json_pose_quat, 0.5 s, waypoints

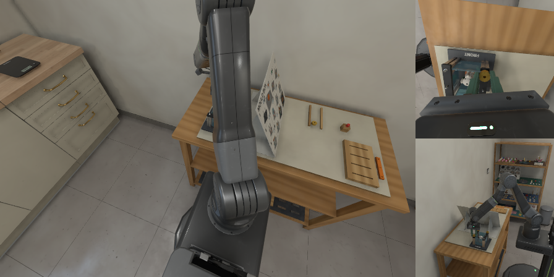R 525 215 125, 0 0 -100, 98 18 0, 23. Base. Camera -101 26 728, 53 20 -82, 35 -94 0
{"arm": {"position": [0.525, 0.215, 0.125], "rotation": [0.001, 0.641, 0.768, -0.001], "gripper": 0.023}, "base": [0.000, 0.000, 0.000]}

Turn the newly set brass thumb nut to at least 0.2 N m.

{"arm": {"position": [0.526, 0.216, 0.125], "rotation": [0.002, 0.960, 0.282, 0.002], "gripper": 0.000}}
